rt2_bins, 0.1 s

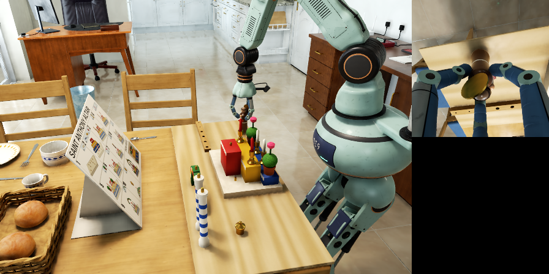R 269 -292 94, 0 0 -100, 65 76 0, 29, tips 0 -23 146, 20 12 146, -19 11 146. Base. Camera 636 922 663, -15 -87 -47, -98 18 -2

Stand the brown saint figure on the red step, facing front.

0 129 131 135 128 128 114 229 128 128 128 128 128 128 128 128 128 128 128 128
